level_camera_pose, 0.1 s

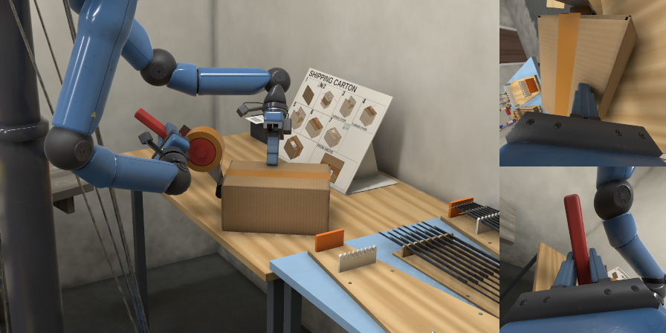R -210 601 1912, -17 -19 97, 59 -81 -6, 26. L 59 684 1934, -6 81 -58, 10 58 81, 0. Base. Camera 821, 0 34 94, 100 0 0
R447650728483481597559419494026 L515671733494581442510558581000 B500500500

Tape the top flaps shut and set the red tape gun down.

R453646728485478596567426493000 L515673733494582443510557581000
